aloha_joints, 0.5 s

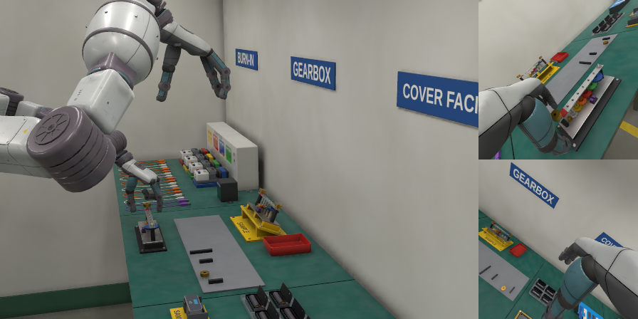R joints 112 59 -48 117 -104 105 -131, 630 -289 538, 0 0 -100, 100 0 0, 119, tips 21 -14 152, 30 130 154, 6 130 155. L joints 92 79 -89 118 67 -36 16, 616 334 82, 2 -4 -100, -86 52 -4, 49, tips 21 -11 153, 21 -105 155, 8 -54 93. Torso joints 472. Base. Camera 266 -1655 691, 32 92 -22, 94 -34 -2
[1.609, 1.370, -1.557, 2.058, 1.175, -0.621, 0.280, 0.41, 0.021, -0.011, 0.153, 0.021, -0.105, 0.155, 0.008, -0.054, 0.093, 1.951, 1.038, -0.831, 2.043, -1.811, 1.827, -2.291, 1.00, 0.021, -0.014, 0.152, 0.030, 0.130, 0.154, 0.006, 0.130, 0.155, 0.472, 0.000, 0.000, 0.000]

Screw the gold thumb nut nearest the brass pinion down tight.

[1.608, 1.391, -1.553, 2.079, 1.177, -0.625, 0.280, 0.41, 0.021, -0.010, 0.153, 0.021, -0.105, 0.155, 0.008, -0.054, 0.092, 1.951, 1.038, -0.831, 2.043, -1.811, 1.827, -2.291, 1.00, 0.021, -0.014, 0.152, 0.030, 0.130, 0.154, 0.006, 0.130, 0.155, 0.472, 0.000, 0.000, 0.000]
